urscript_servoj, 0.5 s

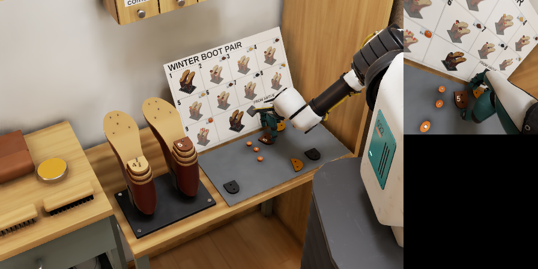R joints -47 53 87 2 -47 118, 133 -626 790, 0 0 -100, 15 -99 0, 57, tips 15 11 124, 24 83 125, 6 83 125, -10 41 66, -21 39 60. Torso joints 459. Base. Camera 368 581 1912, -1 -73 -68, -100 6 -4
servoj([-0.8254, 0.9315, 1.5214, 0.0369, -0.8203, 2.0603])
rq_move(104)
set_thumb([0.015, 0.011, 0.124])
set_index([0.024, 0.083, 0.125])
set_middle([0.006, 0.083, 0.125])
set_ring([-0.010, 0.041, 0.066])
set_little([-0.021, 0.039, 0.060])
set_torso([0.459])
set_base([0.000, 0.000, 0.0000])

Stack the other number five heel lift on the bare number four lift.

servoj([-0.7772, 0.8819, 1.4756, 0.0154, -0.8058, 2.0151])
set_thumb([0.015, 0.012, 0.124])
set_base([0.000, 0.000, -0.0003])
